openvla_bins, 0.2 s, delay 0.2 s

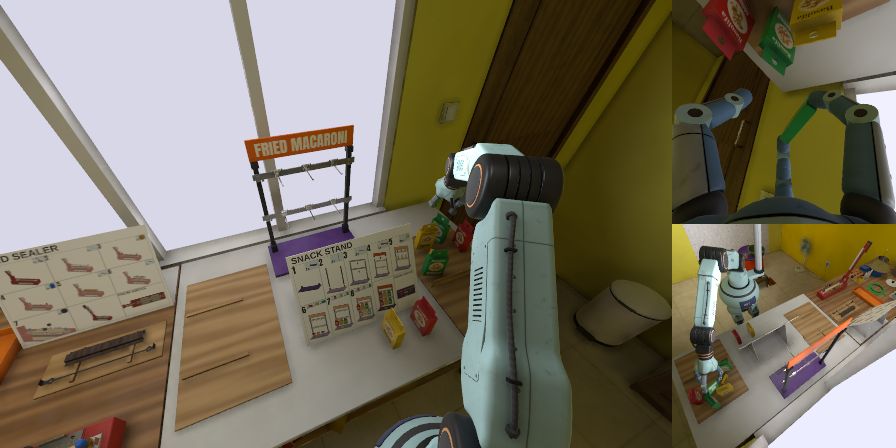R 410 -95 927, 22 27 94, -82 -47 33, 71, tips 0 -49 147, 36 19 147, -36 20 147. Base. Camera 1578, 0 -75 -66

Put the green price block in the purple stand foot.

121 128 131 142 139 184 102 128 128 128 128 128 128 128 128 128 128 128 128
